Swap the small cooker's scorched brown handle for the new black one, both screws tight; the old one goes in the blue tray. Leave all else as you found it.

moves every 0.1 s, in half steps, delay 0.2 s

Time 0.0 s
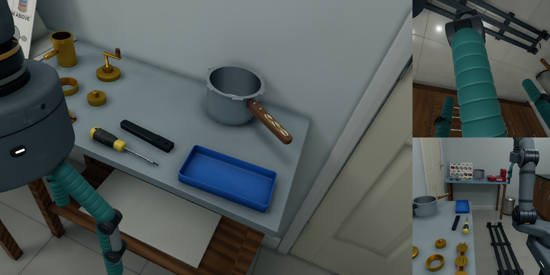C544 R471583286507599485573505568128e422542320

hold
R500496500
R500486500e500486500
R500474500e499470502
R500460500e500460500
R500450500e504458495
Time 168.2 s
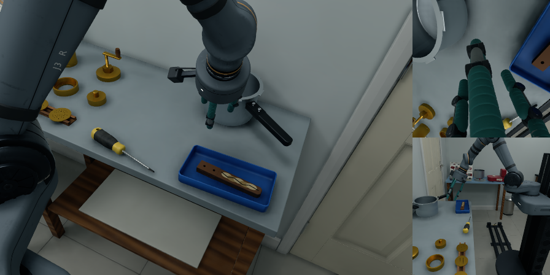C544 R518617393507590542573525436062e480513334

R403512497457464465500
R403510497455464466500
R403510497452464466500
R402512499450462470500
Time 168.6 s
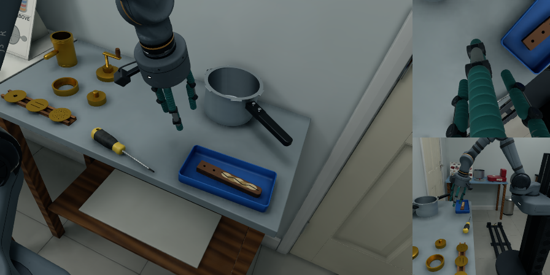C544 R497619392523595519589487457062e457511339

R399512500448462471500
R396512501446464474500
R396514505444466478500
R396518510443466480500
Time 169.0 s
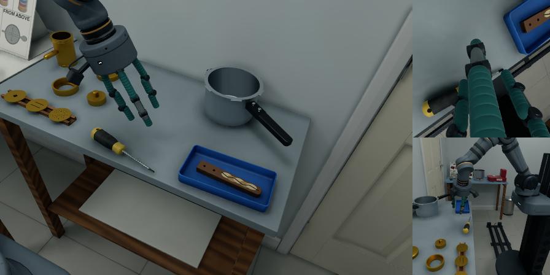C544 R476621392542591493591458493062e438516349

R398524515441468483500
R399526522439470487500
R413526521448476491500
R433522517461482493500
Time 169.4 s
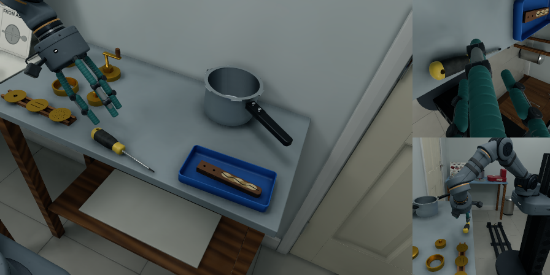C544 R454625395557576469581453534062e421533366

R457516509475490496500
R479510502488496501500
hold
R502500501500500500500
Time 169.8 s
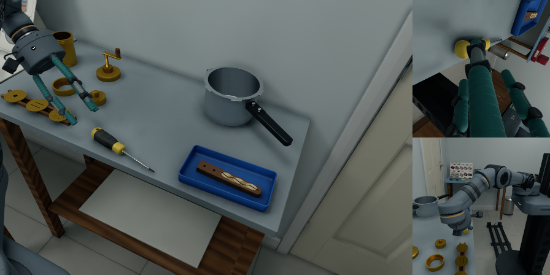C544 R441629398564564458574461554062e410559376

hold
hold
R506510496500500500492
R515520492
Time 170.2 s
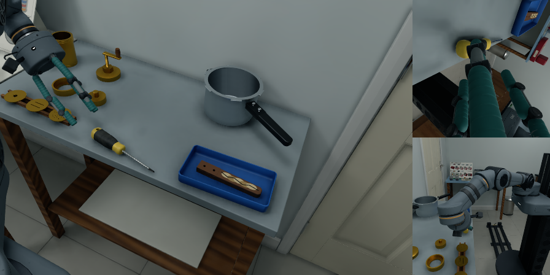C544 R441629398564564458575462555062e410561377

R524530488
R528538485
R526538484
R522532487
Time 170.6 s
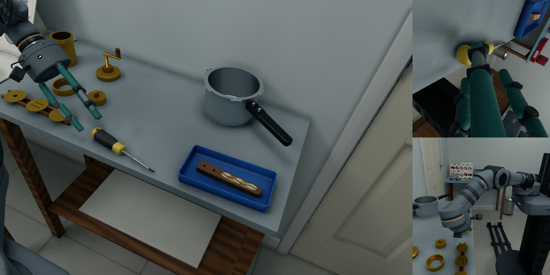C544 R445634396564564457574461555054e412560377

R516522490
R510516494
R509514496
R507512495
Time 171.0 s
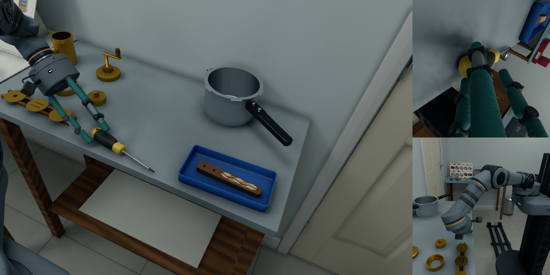C544 R449640393564564457574461555054e414560377

R504508497502502501500
hold
hold
R503506499498500499490
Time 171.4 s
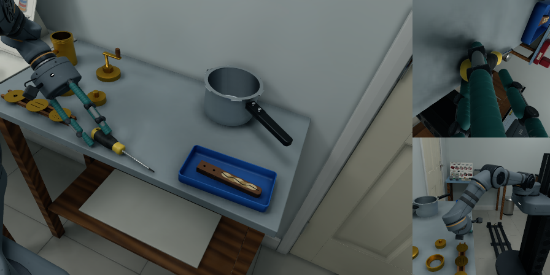C544 R450642392564564458575461554054e414560378

R503508499498500499490
R503506499500500500490
R504504500500500500490
R506502501500500500460
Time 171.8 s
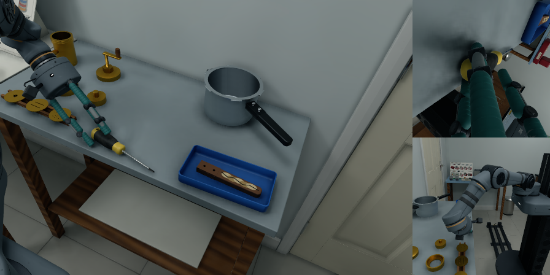C544 R450642392564564457575461554048e414560378

R504500500500500500460
hold
hold
hold
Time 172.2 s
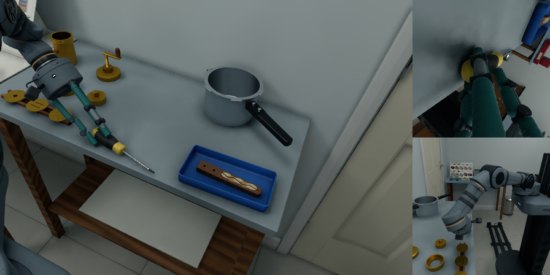C544 R451642392564564457575462554037e415560378

hold
R499492502503500504500
R499482502506500510500
R500468500510500516500
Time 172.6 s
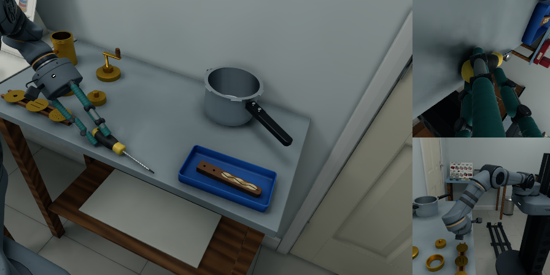C544 R451642392564565458575462554036e415560378

R502454496513500522500
R505440494520502531500
R511428492524502537500
R518422487527502543500
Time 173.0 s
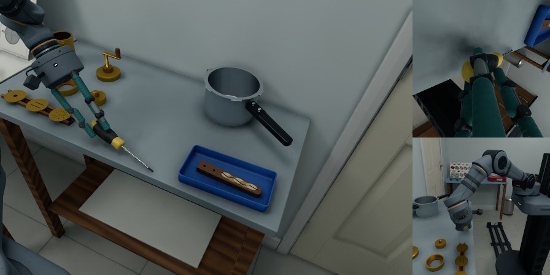C544 R451634392554577465579468551036e418545374

R525422481527502548500e576390395
R534428477529502549500
R538434474529500549500
R544442471527500548500
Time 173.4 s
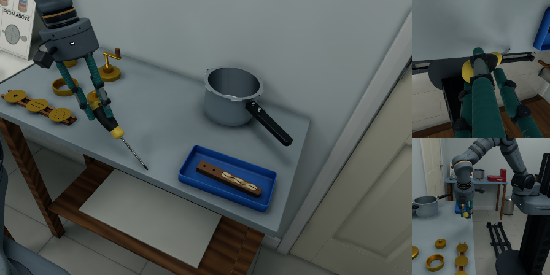C544 R455618389525596484588485545036e432518355

R549452469527500548500
R555462467529500549500
R557472464529500549500
R557482464528500546500
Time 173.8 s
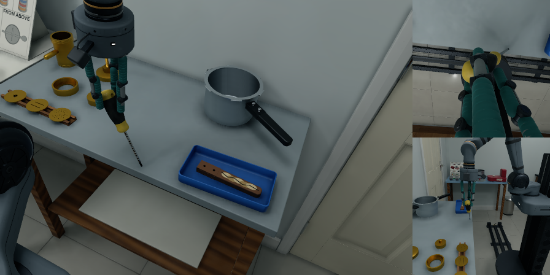C544 R464607383491599507589505544036e448506332

R554490469526500542500
R545496474522500536500
R536502478518500530500
R524506483512500520500
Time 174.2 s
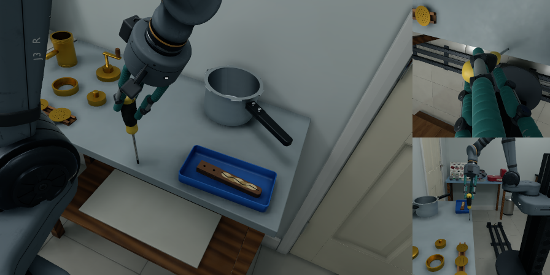C544 R476603375460588527585524547036e467504323

R514506489508500511500
R506504496
hold
hold
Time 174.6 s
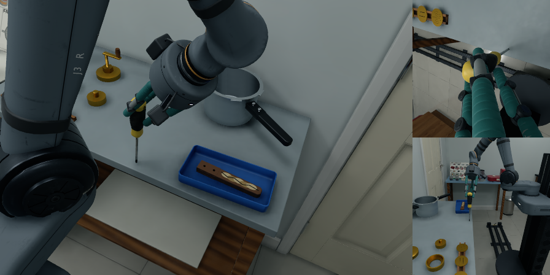C544 R481604372449578535581531550036e481506323

R499506502496498494509
R498508499491498486500
R496508500483498476500
R495506502475500465500
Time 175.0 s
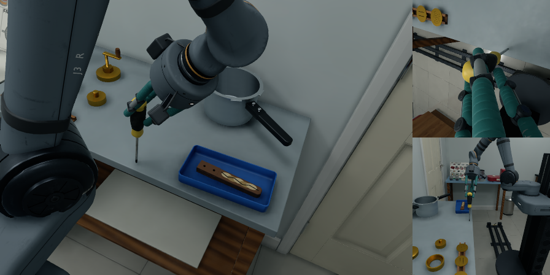C544 R481604372450580534582530550037e481506323

R493506505472500459507
R493506505472498454500
R493506505472498454500
R494506508473500457500
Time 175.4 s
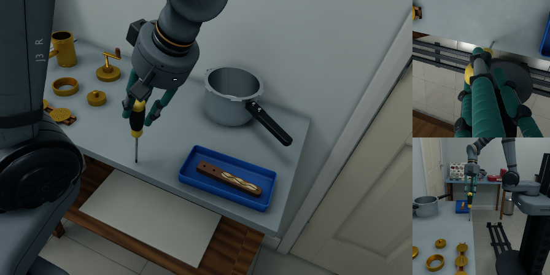C544 R480604372471594519587518545037e468504323

R493510510479500467500
R493512510487500478500
R495506506
hold
